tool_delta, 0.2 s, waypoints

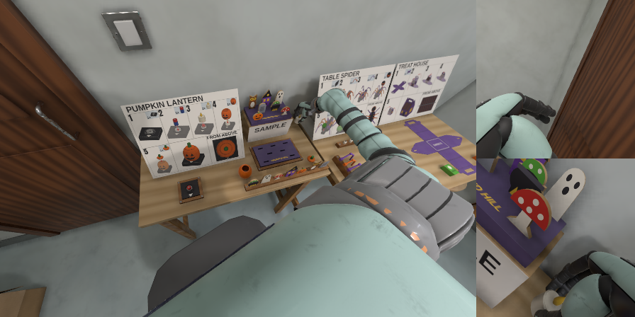R 309 536 582, -6 100 -1, -28 0 96, 22, tips 13 21 104, 17 55 105, 3 57 105. L -437 13 22, -42 39 82, 89 0 46, 81, tips 13 10 103, 18 -89 104, 3 -89 105. Base. Head -32 54. Camera 629, 3 84 54, 100 -3 0

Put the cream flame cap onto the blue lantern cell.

R517474466501509488485t501515496i500491497m500494498 L500500499500500500500 B500500500 E501500
